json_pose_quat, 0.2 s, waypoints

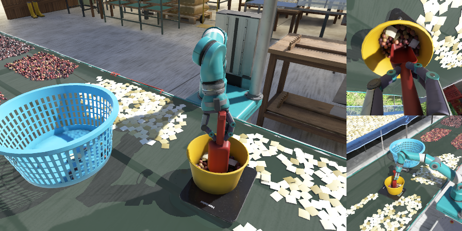R 534 292 164, 15 30 -94, -65 75 14, 10, tips 0 -12 121, 10 9 122, -10 16 122. Camera 1053 545 608, -65 -52 -55, -62 79 -2
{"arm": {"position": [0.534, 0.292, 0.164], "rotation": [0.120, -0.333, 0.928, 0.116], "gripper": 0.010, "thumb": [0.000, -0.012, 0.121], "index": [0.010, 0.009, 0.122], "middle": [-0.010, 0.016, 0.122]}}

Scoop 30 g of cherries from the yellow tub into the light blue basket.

{"arm": {"position": [0.532, 0.286, 0.169], "rotation": [0.109, -0.302, 0.939, 0.123], "gripper": 0.000, "thumb": [0.000, 0.005, 0.113], "index": [0.010, 0.003, 0.119], "middle": [-0.010, -0.008, 0.110]}}
